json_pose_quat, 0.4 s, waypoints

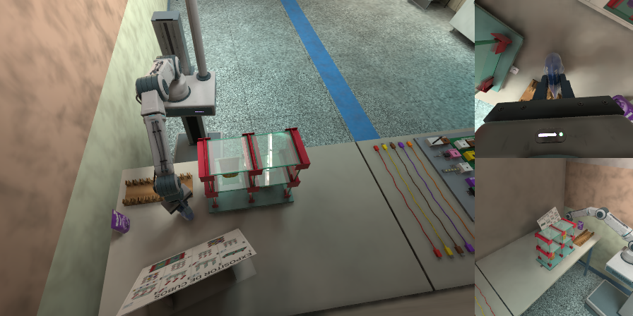R 730 94 949, 0 -1 -100, 72 -69 0, 24. Base. Camera 1039 323 1825, -53 1 -85, 4 100 -1
{"arm": {"position": [0.730, 0.094, 0.949], "rotation": [0.002, 0.919, 0.393, -0.003], "gripper": 0.024}, "base": [0.000, 0.000, 0.000]}

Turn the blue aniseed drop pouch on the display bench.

{"arm": {"position": [0.730, 0.095, 0.953], "rotation": [0.003, 0.818, 0.575, -0.003], "gripper": 0.021}}
